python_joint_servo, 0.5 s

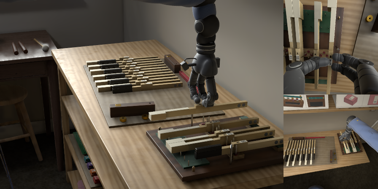R joints 109 54 -123 77 -76 14 23, 833 -596 106, 0 0 -100, 1 100 0, 6, tips 0 -16 159, 15 13 160, -15 13 161. Torso joints 678. Base. Camera 173 -1884 714, 30 88 -37, 94 -33 -1
arm.servo_j([1.902, 0.934, -2.142, 1.352, -1.321, 0.248, 0.405])
arm.gripper.move(0.006)
arm.move_thumb(0.000, -0.016, 0.159)
arm.move_index(0.015, 0.013, 0.160)
arm.move_middle(-0.015, 0.013, 0.161)
torso.move(0.678)
base.move(0.000, 0.000, 0.000)

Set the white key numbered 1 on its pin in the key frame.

arm.servo_j([1.890, 0.930, -2.135, 1.345, -1.293, 0.226, 0.410])
arm.gripper.move(0.000)
arm.move_thumb(0.000, -0.009, 0.155)
arm.move_index(0.015, 0.008, 0.157)
arm.move_middle(-0.015, 0.006, 0.157)
